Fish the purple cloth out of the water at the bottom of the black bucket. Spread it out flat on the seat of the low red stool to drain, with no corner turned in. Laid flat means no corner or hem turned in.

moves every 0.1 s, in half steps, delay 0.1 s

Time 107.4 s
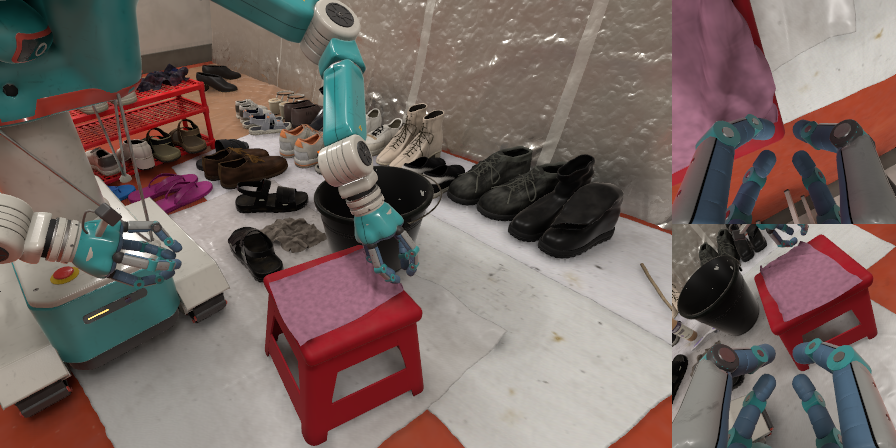C535 R434600374579552534467582453025t500481623i519500623m500519624r481500623e321580352 L525621386543587474552500585024t500519623i519500623m500481623r481500623e496540464

L504526490
L501520496
L504512496
L507506493
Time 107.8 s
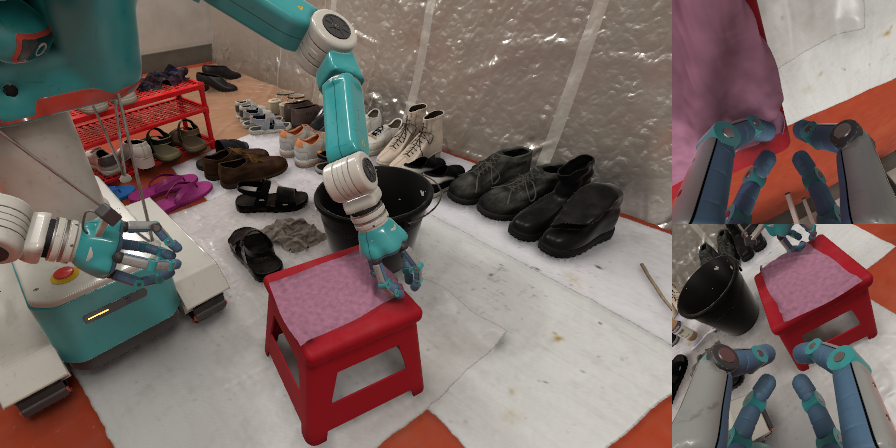C535 R434600374579552534467582453025t500481623i519500623m500519624r481500623e321580352 L526626384543587474552500585024t500519623i517500622m500481623r481500623e495543460

L510504490i503500502
L510504487i505500503
L510502487
L509502489i506500503
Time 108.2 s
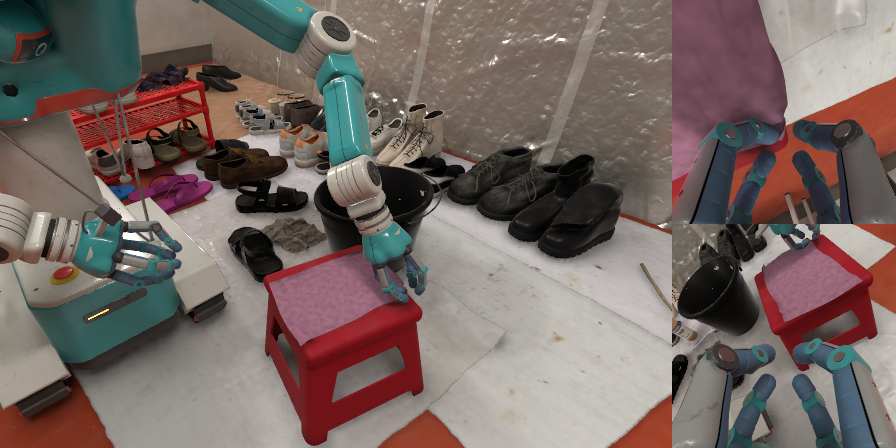C535 R434600374579552534467582453025t500481623i519500623m500519624r481500623e321580352 L528626381542587474552500585024t500519623i515500621m500481623r481500623e494544457

L507496493i507500503
L503486497i507500503
L501470507i506500503
L498460518i502500500
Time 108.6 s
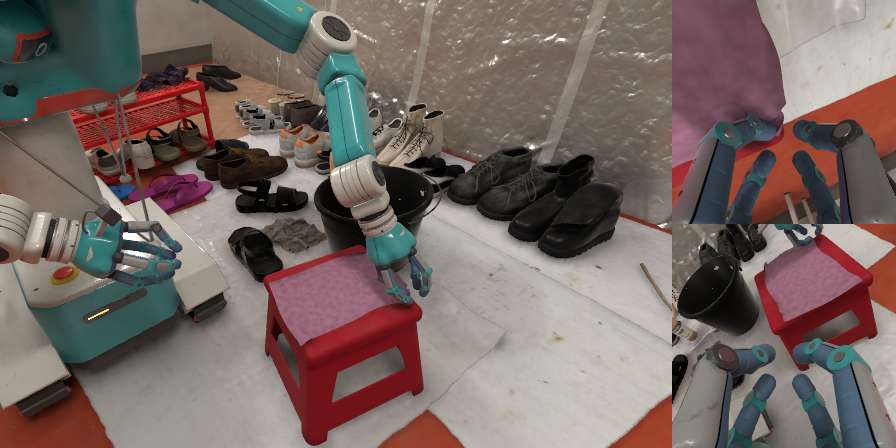C535 R434601374578552534467582453025t500481623i519500623m500519624r481500623e321580352 L529625380542587474552500585024t500519623i520500624m500481623r481500623e495543456

L496466532i498500499
L488476545i497500498
L484476566
L480470582
